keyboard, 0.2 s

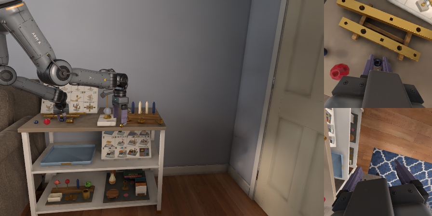R -214 346 1112, 0 100 0, 59 0 -81, 94. L -676 463 1421, -22 85 48, 90 -1 43, 25. Base. Camera 1225, 1 24 97, 100 -5 0

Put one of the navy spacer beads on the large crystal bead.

L> d9 r12 w3 e2 x11
